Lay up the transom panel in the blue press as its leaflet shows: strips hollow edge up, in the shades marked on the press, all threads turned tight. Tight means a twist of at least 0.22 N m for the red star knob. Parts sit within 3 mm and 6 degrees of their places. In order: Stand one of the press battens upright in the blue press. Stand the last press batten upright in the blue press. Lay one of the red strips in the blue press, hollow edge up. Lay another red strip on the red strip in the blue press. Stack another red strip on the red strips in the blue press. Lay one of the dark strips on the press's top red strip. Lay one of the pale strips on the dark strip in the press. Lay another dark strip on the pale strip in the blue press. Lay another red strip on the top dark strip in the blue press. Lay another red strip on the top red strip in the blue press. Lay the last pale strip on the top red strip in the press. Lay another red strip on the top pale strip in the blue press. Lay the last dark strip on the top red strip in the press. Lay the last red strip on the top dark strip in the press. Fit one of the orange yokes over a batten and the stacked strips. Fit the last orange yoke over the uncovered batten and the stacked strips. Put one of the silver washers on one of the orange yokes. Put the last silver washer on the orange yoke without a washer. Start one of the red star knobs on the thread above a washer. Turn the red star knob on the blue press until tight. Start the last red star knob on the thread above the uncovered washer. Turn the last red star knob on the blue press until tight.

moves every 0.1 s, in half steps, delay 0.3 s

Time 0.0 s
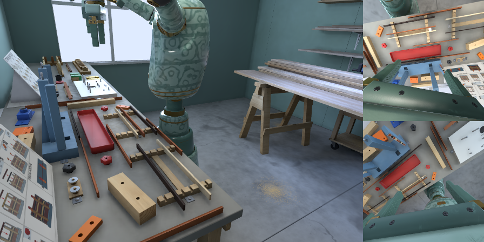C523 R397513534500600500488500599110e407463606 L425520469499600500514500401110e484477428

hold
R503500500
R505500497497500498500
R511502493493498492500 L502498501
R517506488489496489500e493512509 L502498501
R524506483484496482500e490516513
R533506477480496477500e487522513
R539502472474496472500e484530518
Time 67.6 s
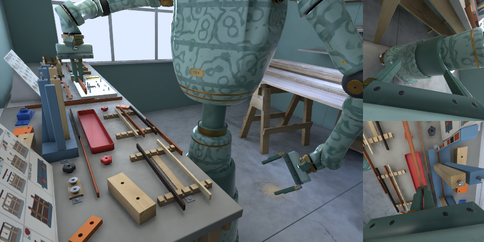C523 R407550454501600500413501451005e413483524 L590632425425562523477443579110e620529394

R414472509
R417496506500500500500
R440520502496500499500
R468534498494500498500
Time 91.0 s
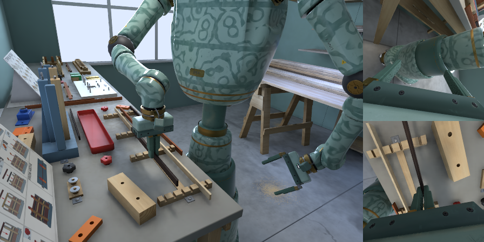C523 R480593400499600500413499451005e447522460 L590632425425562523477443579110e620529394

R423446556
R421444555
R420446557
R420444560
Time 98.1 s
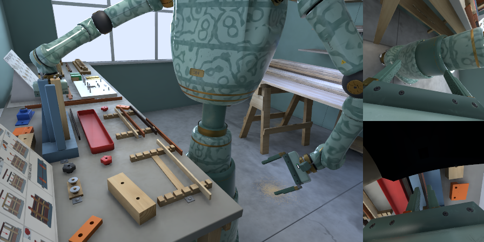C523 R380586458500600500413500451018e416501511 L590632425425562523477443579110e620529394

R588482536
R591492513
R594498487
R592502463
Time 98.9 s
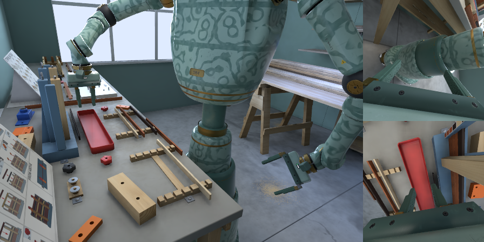C523 R412579460500600501413500451040e417494527 L590632425425562523477443579110e620529394

R592506445
R594504444
R594504444
R593504446
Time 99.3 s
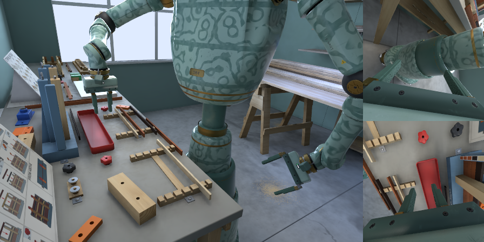C523 R432580449500600501413500451040e418502517 L590632425425562523477443579110e620529394

R593504446
R593504446
R592504445
R592504445
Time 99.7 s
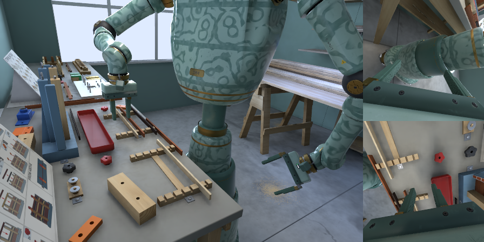C523 R452581437500600501413500451040e421511503 L590632425425562523477443579110e620529394

R594504444
R594504444
R593504446
R592504448
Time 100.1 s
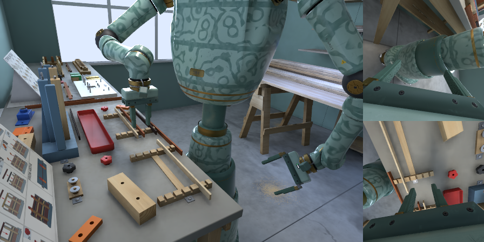C523 R471582426500600501413500451040e428518485 L590632425425562523477443579110e620529394

R591504449
R585502450
R576502455
R552502469
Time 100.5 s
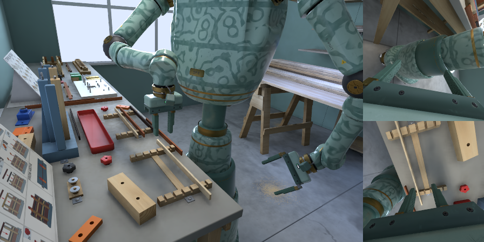C523 R491583414499600501413500451040e440522468 L590632425425562523477443579110e620529394

R527500485
R511500496
R503500500
hold
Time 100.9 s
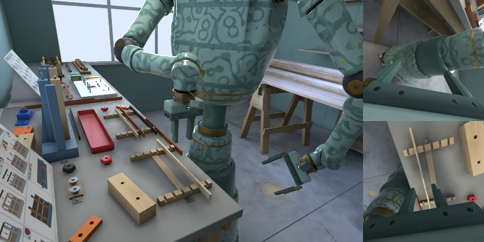C523 R504584406499600501413500451040e453524457 L590632425425562523477443579110e620529394

hold
hold
R499508502500500500478
R500520500
R501540498
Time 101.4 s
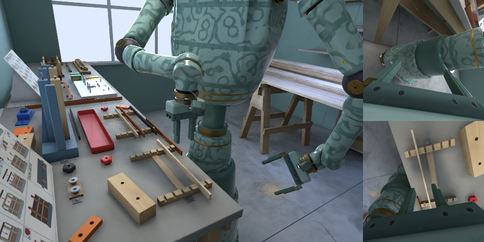C523 R505584406499600501413500451040e454524456 L590632425425562523477443579110e620529394

R501556498
R501564498
R501566498
R500560500
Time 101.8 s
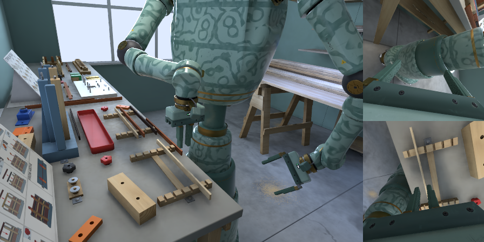C523 R505590405499600501413500451018e456525457 L590632425425562523477443579110e620529394

R500552500
R500542500
R500536500
R500524500
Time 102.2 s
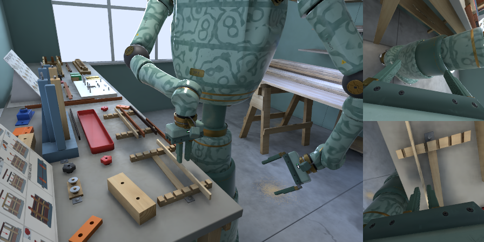C523 R505603405499600501413500451018e461529459 L590632425425562523477443579110e620529394

R502514501
R500506500
hold
hold
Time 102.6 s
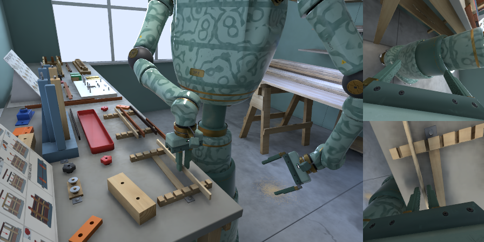C523 R505610405499600501413500451018e465531459 L590632425425562523477443579110e620529394

R499498502500500500482
hold
R500500500
hold
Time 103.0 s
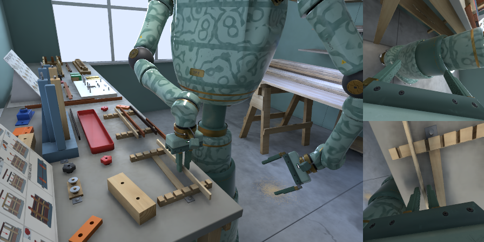C523 R506611405500600501413500451015e465531459 L590632425425562523477443579110e620529394

hold
hold
R499494502
R499486502
R500468500
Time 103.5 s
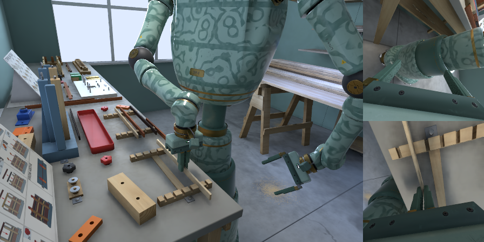C523 R505611405500600501413500451005e465531459 L590632425425562523477443579110e620529394

R497452500
R488442506
R473440512
R447442522
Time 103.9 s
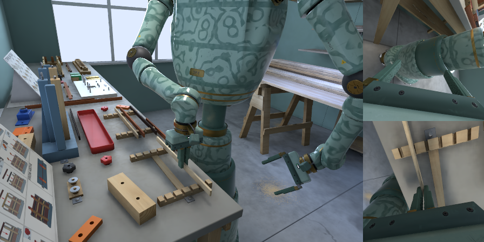C523 R505606405500600500413500451005e463531459 L590632425425562523477443579110e620529394

R427444532
R415446537
R411448539
R411448539
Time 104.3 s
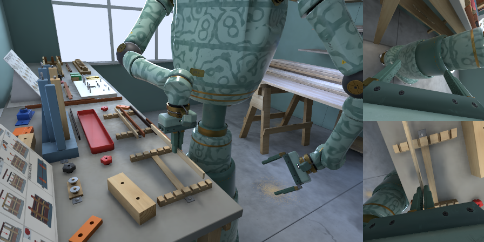C523 R498594408499600500413500451005e454528462 L590632425425562523477443579110e620529394

R411448539
R410448541
R410448541
R411446539
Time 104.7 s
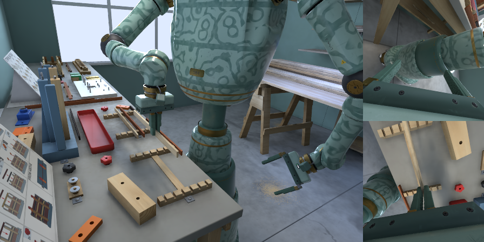C523 R479582416500600500413500451005e437521472 L590632425425562523477443579110e620529394

R411446539
R410448541
R410450541
R410450541
